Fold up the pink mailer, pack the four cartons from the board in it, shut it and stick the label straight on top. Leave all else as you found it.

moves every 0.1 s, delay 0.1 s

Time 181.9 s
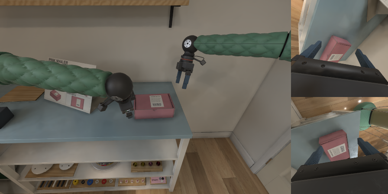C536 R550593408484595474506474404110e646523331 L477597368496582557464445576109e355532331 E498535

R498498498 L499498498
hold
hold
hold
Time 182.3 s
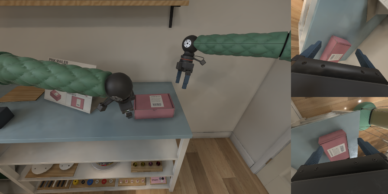C536 R550593408484595474506474404110e646523331 L477597368496582557464445576109e355532331 E498535

hold
hold
hold
hold
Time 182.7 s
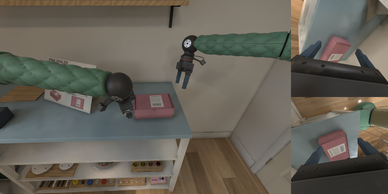C536 R550593408484595474506474404110e645523331 L477597368496582557464445576109e355532331 E498535

hold
hold
hold
hold
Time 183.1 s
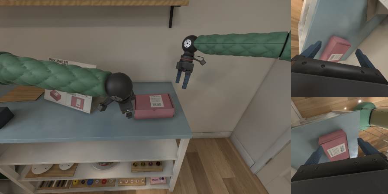C536 R550593408484595474506474404110e645523331 L477597368496582557464445576109e355532331 E498535

done
